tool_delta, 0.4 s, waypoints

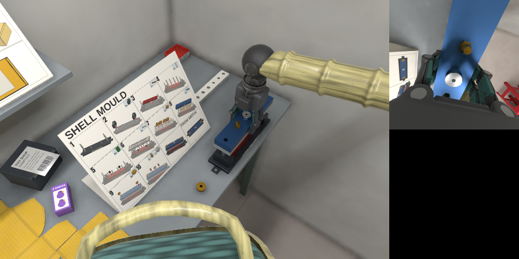R 163 674 581, -1 100 -1, 79 0 -61, 58. Camera 778, 0 78 63, 100 0 0

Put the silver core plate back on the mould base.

R500501528500500500489
